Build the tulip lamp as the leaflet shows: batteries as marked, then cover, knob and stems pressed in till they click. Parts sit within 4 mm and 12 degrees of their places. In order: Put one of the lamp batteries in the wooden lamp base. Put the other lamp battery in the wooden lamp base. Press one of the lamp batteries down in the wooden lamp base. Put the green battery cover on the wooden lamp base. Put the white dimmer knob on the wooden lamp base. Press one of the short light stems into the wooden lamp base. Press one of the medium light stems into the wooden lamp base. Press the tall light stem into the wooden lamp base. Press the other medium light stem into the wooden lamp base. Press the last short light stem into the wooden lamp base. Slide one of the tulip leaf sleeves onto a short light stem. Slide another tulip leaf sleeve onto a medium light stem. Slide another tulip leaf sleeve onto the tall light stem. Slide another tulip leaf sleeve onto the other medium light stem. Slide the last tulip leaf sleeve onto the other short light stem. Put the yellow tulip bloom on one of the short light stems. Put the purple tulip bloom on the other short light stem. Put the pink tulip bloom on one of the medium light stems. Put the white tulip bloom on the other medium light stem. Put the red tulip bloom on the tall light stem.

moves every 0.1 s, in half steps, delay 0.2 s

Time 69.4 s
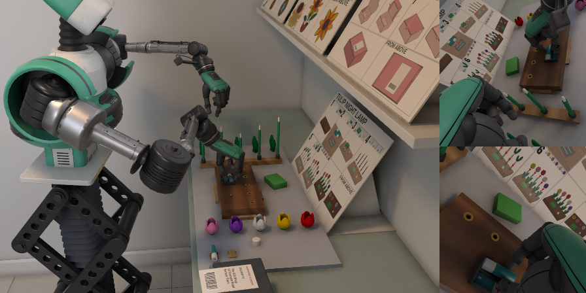C524 R511663567501599490600500506005t515531624i516559626m507545563r490543556l478541551e473612486 L497633630493600493432500573012t515472624i515434625m506456574r490460566l478461560e407586682

Rt500495500m500499505r500499504l500499503
Rt500497500i499506500m500497506r500498507l501498506
Rm500500505
R498496498m500501504r500500502l500500503
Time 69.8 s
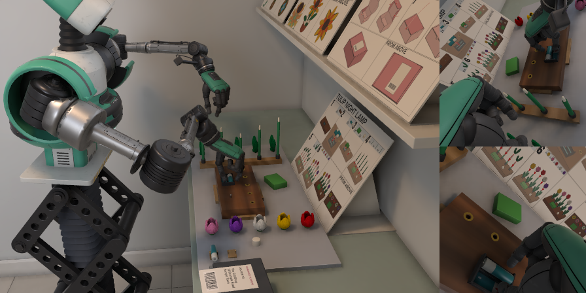C524 R511663567501599490600500506014t515526624i516566626m507544566r490542559l478540553e473612486 L497633630493600493432500573012t515472624i515434625m506456574r490460566l478461560e407586682

R497480490m500501504r500500502l500500503
R497466474502500500500m500500502r500500502l500500502
R492472439m499500502r500499503e490484437
R487488408504498500500m499500502r500500502l501500501e475484405
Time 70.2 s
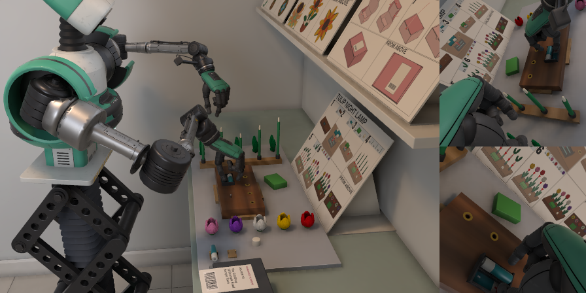C524 R511661566501599490600500506015t515526624i515568626m507544572r490541563l478539558e473611483 L497633630493600493432500573012t515472624i515434625m506456574r490460566l478461560e407586682

R483498388m500500502e459484388
R483500384504500502500r500500501e447484386
R483500384504500502500m500500501e436478389
R483500384e428472393
